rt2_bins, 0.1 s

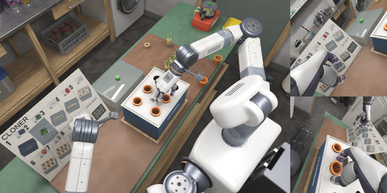R 381 -65 182, 0 0 -100, 17 99 0, 55, tips 15 11 125, 24 81 125, 6 81 125, -10 41 57, -22 40 52. L 469 289 218, -2 1 -100, -97 24 3, 28, tips 15 -25 125, 23 -69 125, 7 -68 125, -10 -40 66, -21 -39 59. Base. Camera 37 406 1022, 41 -40 -82, -71 -71 -1

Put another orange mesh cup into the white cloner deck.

0 128 128 128 128 128 128 97 128 129 128 128 128 128 128 128 128 128 129 129 128 128 129 128 128 128 128 128 128 180 128 128 128 128 128 128 128 128 128 128 128 128 128 128 128 128 128 128
